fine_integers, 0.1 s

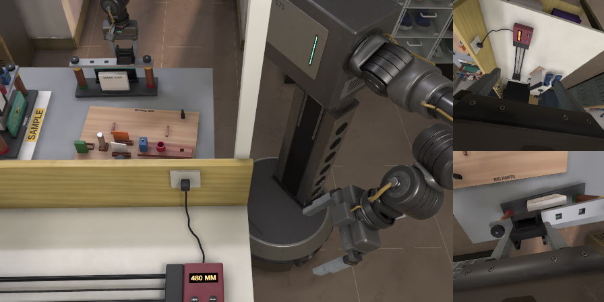R 396 -512 182, 0 0 -100, 82 -57 0, 62. L 498 454 468, 47 -33 -82, 57 82 0, 110. Base. Camera 867 605 1226, -38 -44 -81, -79 61 4
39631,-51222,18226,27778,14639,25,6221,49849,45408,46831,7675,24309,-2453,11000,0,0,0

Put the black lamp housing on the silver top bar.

39596,-51249,17601,27783,14635,24,5235,49853,45410,46828,7674,24309,-2454,11000,-1,1,-2
